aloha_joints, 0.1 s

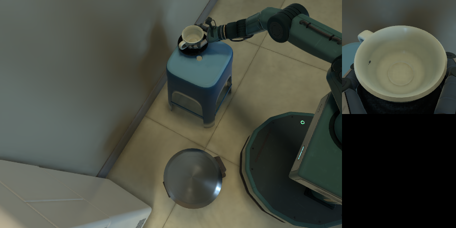R joints 52 -24 97 49 115 49 -56, 689 -219 512, 88 31 -36, 33 -94 -1, 80, tips 0 -46 123, 10 50 124, -10 47 123. Torso joints 407. Camera 349 351 1357, 27 -23 -93, -86 -50 -12
[0.905, -0.422, 1.691, 0.848, 2.007, 0.856, -0.984, 0.76, 0.000, -0.046, 0.123, 0.010, 0.050, 0.124, -0.010, 0.047, 0.123, 0.407]

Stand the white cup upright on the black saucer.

[0.898, -0.415, 1.700, 0.836, 2.005, 0.855, -0.980, 0.62, 0.000, -0.018, 0.120, 0.010, 0.029, 0.125, -0.010, 0.022, 0.123, 0.407]
